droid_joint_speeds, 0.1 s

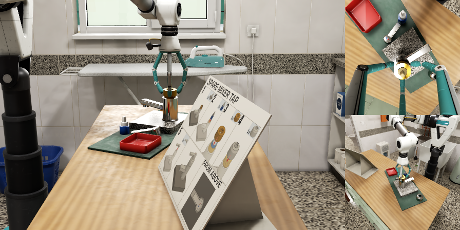R joints 100 20 -112 98 97 -71 -17, 573 -7 140, 0 0 -100, -4 100 0, 56, tips 0 -34 200, 29 17 199, -30 17 199. Torso joints 488. Camera 656 -1568 484, -5 96 -27, 100 5 0

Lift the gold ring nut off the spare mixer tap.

[0.00, 0.00, 0.00, 0.00, 0.00, 0.00, 0.00, 0.68, 0.000, 0.000, 0.000, 0.000, 0.000, 0.000, 0.000, 0.000, 0.000, 0.000]
